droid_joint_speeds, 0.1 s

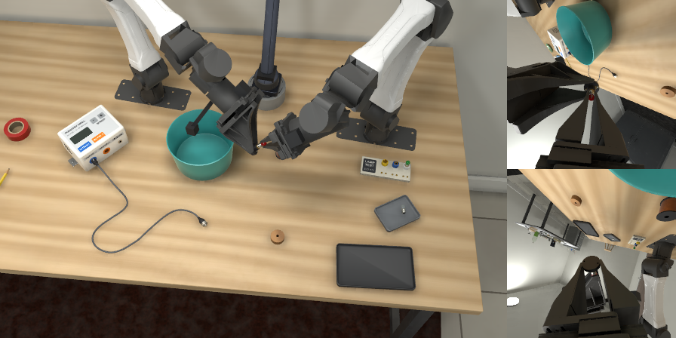R joints 56 -18 129 9 81 -38, 274 22 172, 34 80 -49, -88 8 -47, 29. L joints 29 -20 122 32 55 19, 268 56 187, 23 -79 -57, 52 59 -61, 9. Camera 926 191 1188, -50 -13 -86, -22 98 -1

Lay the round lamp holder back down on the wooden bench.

[0.18, -0.10, 0.27, -0.35, 0.45, 0.02, 0.68, -0.25, 0.00, 0.16, -0.02, -0.20, 1.66, 0.92]
